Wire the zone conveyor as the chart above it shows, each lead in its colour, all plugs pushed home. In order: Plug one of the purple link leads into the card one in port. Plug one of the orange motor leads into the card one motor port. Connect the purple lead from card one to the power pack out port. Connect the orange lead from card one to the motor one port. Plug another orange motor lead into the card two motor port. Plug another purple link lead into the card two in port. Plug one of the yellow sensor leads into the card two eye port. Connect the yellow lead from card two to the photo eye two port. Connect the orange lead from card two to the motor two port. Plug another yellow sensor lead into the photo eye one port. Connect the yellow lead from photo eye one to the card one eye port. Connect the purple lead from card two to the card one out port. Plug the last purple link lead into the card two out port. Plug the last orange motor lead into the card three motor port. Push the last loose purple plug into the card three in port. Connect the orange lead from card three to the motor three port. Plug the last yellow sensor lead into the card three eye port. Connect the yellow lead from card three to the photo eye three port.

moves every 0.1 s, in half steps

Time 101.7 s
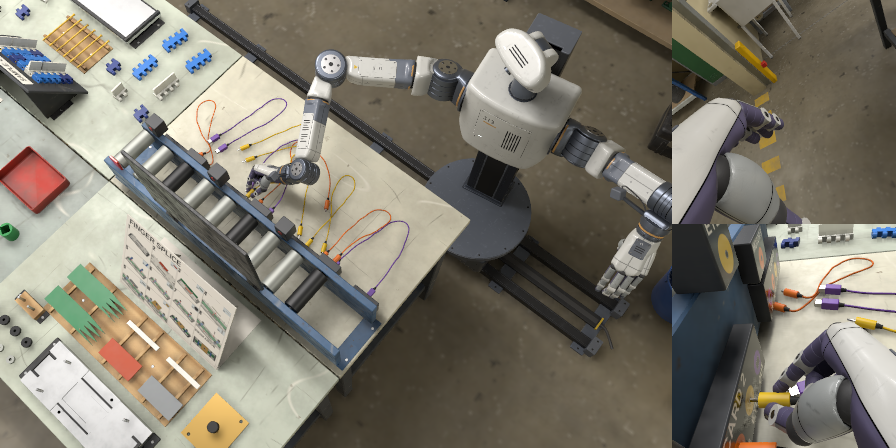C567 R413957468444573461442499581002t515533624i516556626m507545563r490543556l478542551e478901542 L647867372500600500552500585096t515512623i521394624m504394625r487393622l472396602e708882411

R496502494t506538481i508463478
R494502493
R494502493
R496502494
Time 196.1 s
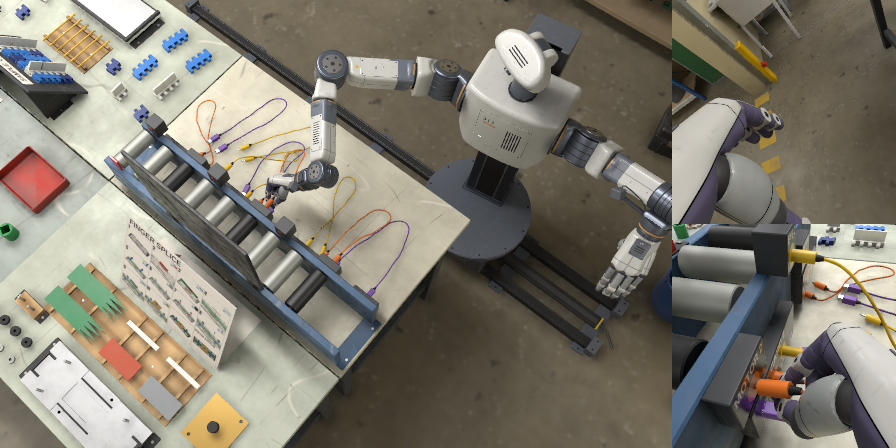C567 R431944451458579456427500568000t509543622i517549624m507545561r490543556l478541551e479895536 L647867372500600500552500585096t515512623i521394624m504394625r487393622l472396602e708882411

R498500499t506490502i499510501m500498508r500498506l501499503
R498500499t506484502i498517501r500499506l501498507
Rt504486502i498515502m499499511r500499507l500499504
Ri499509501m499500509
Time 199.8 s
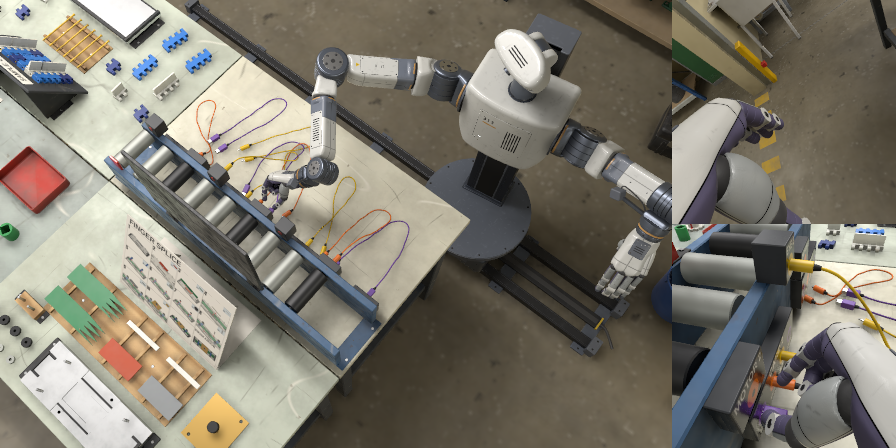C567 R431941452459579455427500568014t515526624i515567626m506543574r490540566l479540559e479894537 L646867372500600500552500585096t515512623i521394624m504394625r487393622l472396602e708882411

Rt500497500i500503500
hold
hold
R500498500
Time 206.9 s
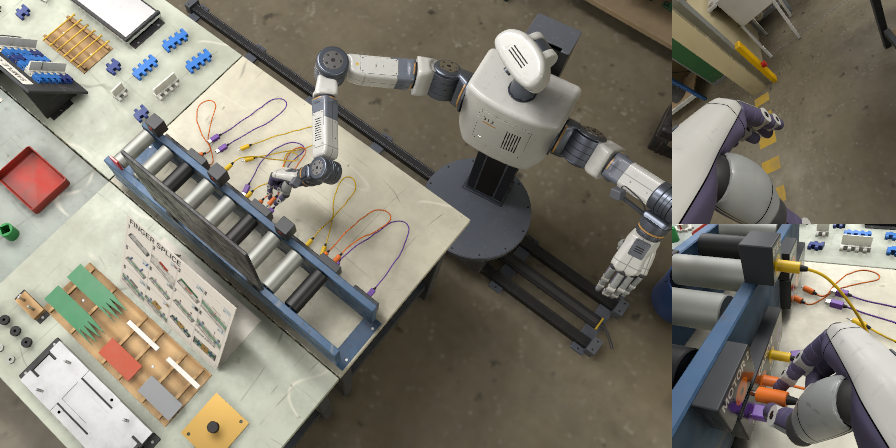C567 R434940454457580458429499571003t516533624i516557626m507545562r489543556l478542551e479893537 L646867372500600500552500585096t515512623i521394624m504394625r487393622l472396602e708882411

R492500489
R493500492
R494500493500502500500
hold
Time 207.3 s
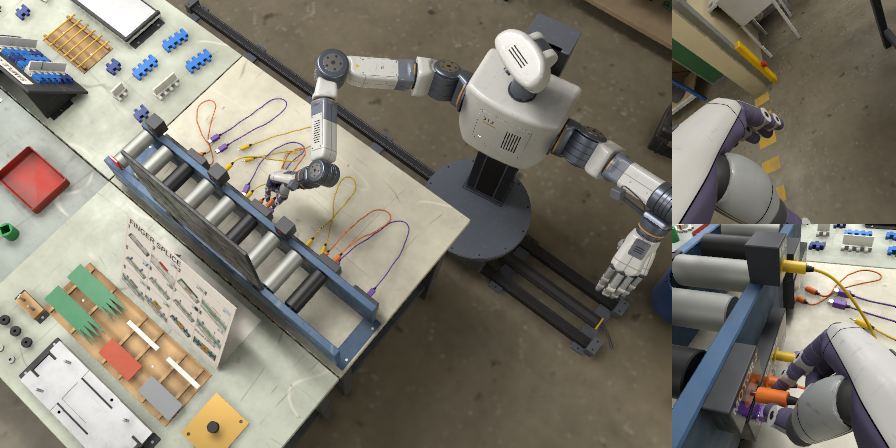C567 R432940452457580459430499571003t516533624i516557626m507545562r489543556l478542551e479893535 L646867372500600500552500585096t515512623i521394624m504394625r487393622l472396602e708882411

hold
Rt502513496i502488496
Rt502512497i502489497
Rt502515495i502485494m500500501
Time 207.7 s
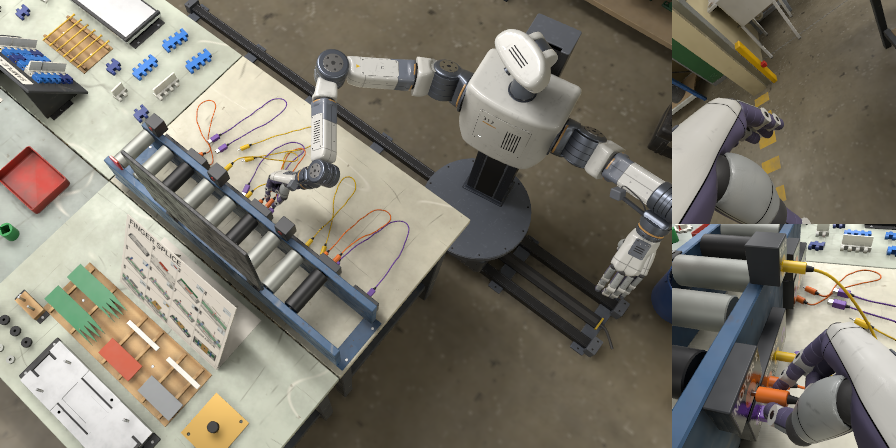C567 R432940452457580459430499571003t516533624i516558626m507545562r489543556l478542551e479893535 L646867372500600500552500585096t515512623i521394624m504394625r487393622l472396602e708882411

R497502496t503522492i504478490
R497504496t503520493i504479491
R497506496500502500500t503516495i503483494
R495506496t503519493i504481492
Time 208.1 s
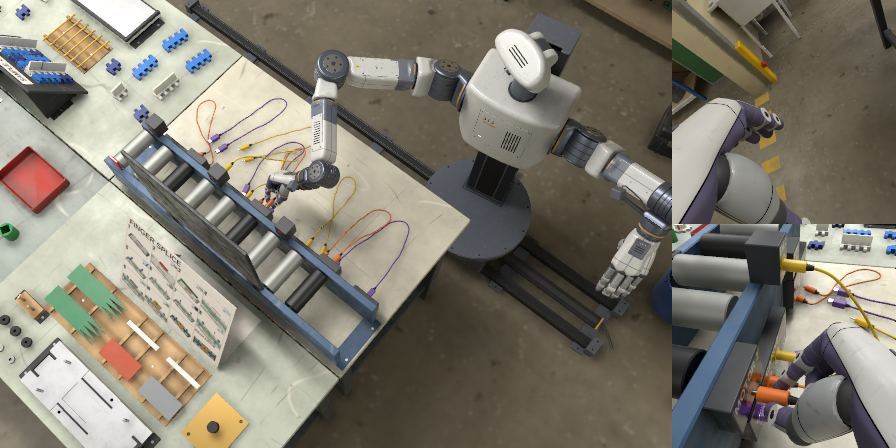C567 R432941452457580459431499572002t516534624i516557626m507545563r489543556l478542551e479893534 L647867372500600500552500585096t515512623i521394624m504394625r487393622l472396602e708882411

R496504494500502500500t503522491i504478490
R497504492500502500500t504524490i503474488
Rt504526489i502471485
R498502490500502500500t506527488i504470484
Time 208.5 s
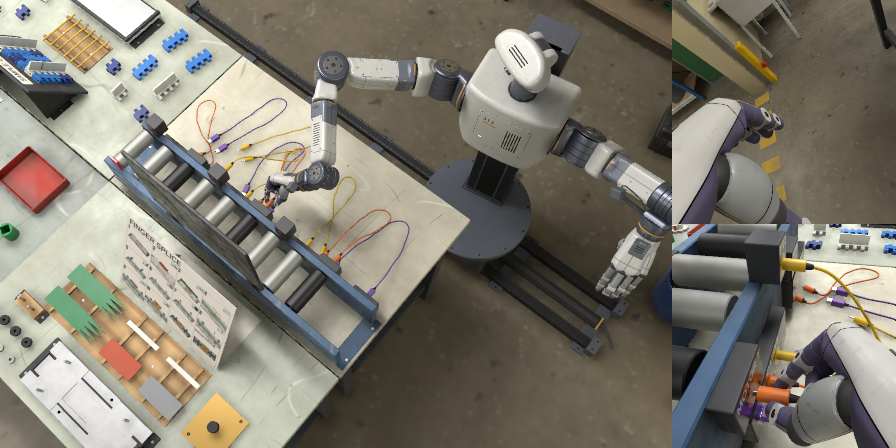C567 R432941451456580460432499573001t515535624i516558626m507545563r489543556l478542551e479893533 L646867372500600500552500585096t515512623i521394624m504394625r487393622l472396602e708882411

R497502492i505470485
R494504493i506471486
R494504493
hold
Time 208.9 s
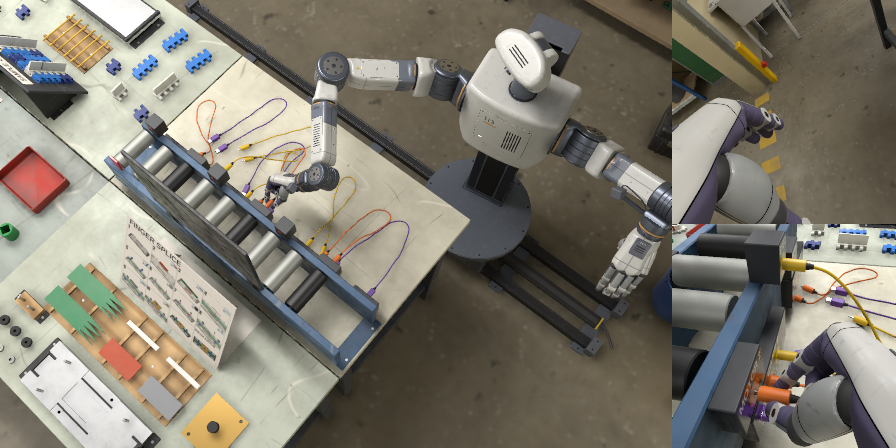C567 R432941451456580460432499573001t515535624i516558626m507545563r489543556l478542551e479893532 L647867372500600500552500585096t515512623i521394624m504394625r487393622l472396602e708882411

hold
R494502493500502500500t507533484i508464480
R495502491t507534482i508463478
R493504490t507535482
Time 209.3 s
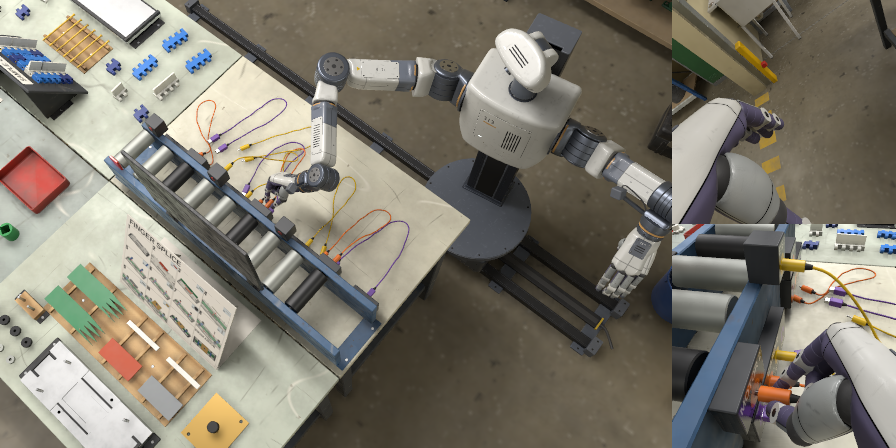C567 R432941451455580461433499574001t515536623i516558626m507545563r489543556l478542551e479893532 L647867372500600500552500585096t515512623i521394624m504394625r487393622l472396602e708882411

R493504490498502499500
R494504489
R493504488500502500500
R493504488
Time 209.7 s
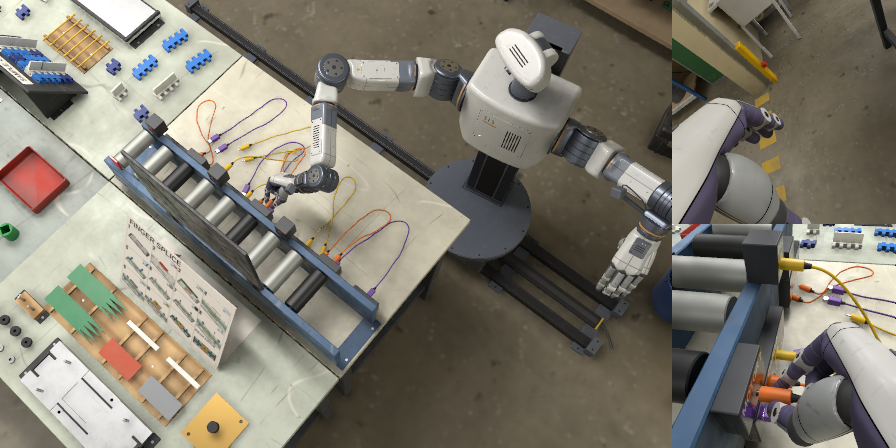C567 R431941451455580461434500575000t514536623i516558626m507545563r489543556l478542551e479893531 L647867372500600500552500585096t515512623i521394624m504394625r487393622l472396602e708882411

R493504486
R492504485500502500500t510534483m500500499
R492504485
R492504485
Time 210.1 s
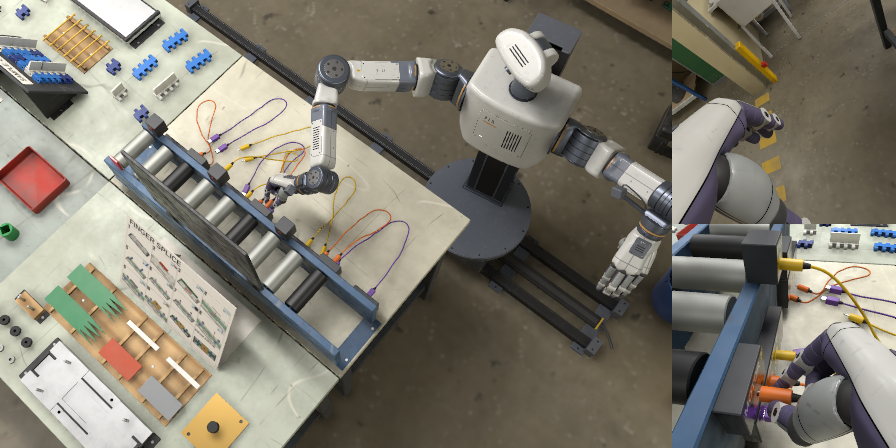C567 R431941450454581462436499576000t514536623i516558626m507545562r489543556l478542551e479893529 L647867372500600500552500585096t515512623i521394624m504394625r487393622l472396602e708882411

R490504484t506534482i508462477
hold
R491504482
hold
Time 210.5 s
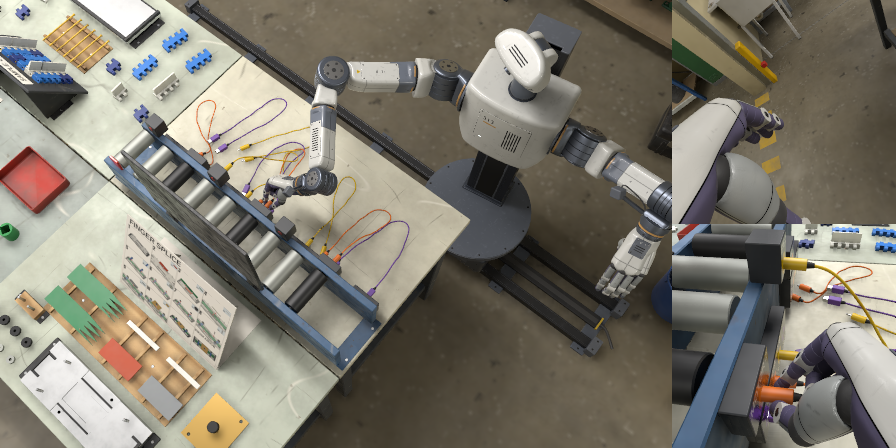C567 R430941449454581462436499577000t511537622i516559626m507545562r489543556l478542551e479893528 L646867372500600500552500585096t515512623i521394624m504394625r487393622l472396602e708882411

R496502489
Rt508532484
hold
Rt506525489i506469485
R498502495t502509497i502489496
R500502500500500500500t500499500i500501500
